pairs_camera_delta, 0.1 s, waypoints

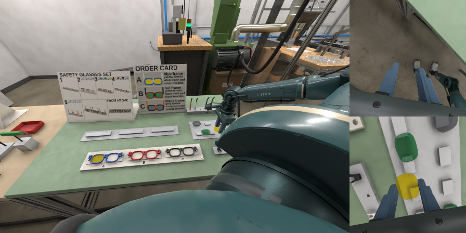R 240 62 630, -2 74 67, -9 -67 74, 37. L -525 265 296, 0 74 67, 82 -38 42, 32. Base. Head -40 42. Camera 527, 0 -74 -67

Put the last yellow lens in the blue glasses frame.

R: position x=-51 y=+7 z=-15 rotation rx=+0.3 ry=-0.1 rz=+0.0 grip=-7 | L: position x=+1 y=+0 z=+0 rotation rx=-0.1 ry=-0.1 rz=-0.1 | base forward=+0 left=+0 turn_left=+0.0
